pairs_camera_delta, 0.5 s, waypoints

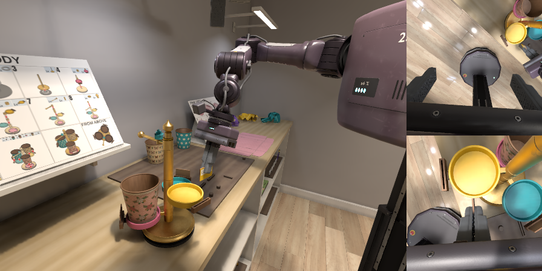R 8 88 560, -28 96 2, -74 -22 64, 1. L 28 -156 251, -4 96 29, -12 -29 95, 110. Base. Camera 443, 4 -96 -29

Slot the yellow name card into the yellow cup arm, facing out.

R: position x=+1 y=+16 z=-44 rotation rx=+0.0 ry=+0.5 rz=+0.1 grip=-1 | L: position x=+0 y=+0 z=-1 rotation rx=+0.1 ry=+0.0 rz=+0.1 | base forward=+0 left=+0 turn_left=+0.0
